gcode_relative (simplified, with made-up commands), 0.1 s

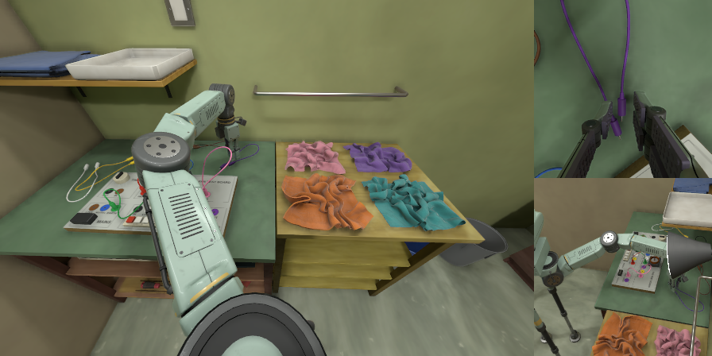R 889 18 55, 0 -1 -100, -85 -52 1, 26. Base. Camera 237 -15 511, 72 -13 -69, -18 -98 0

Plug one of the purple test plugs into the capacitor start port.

G91 G1 X-0.1 Y-0.3 Z-2.5
